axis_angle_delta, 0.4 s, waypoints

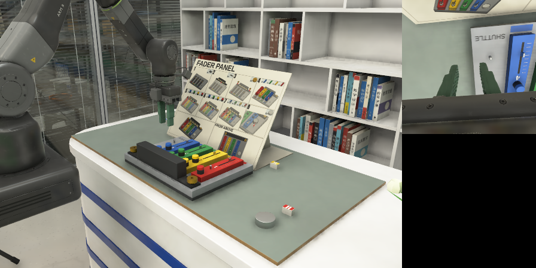R 539 35 104, 0 -1 -100, 0 -100 1, 34. Base. Camera -120 -880 465, 62 70 -34, 75 -67 -1

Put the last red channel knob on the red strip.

position: 6.3 13.2 -1.5; rotation: 0.96 -0.27 0.08 0.3
base: 0.0 0.0 0.0
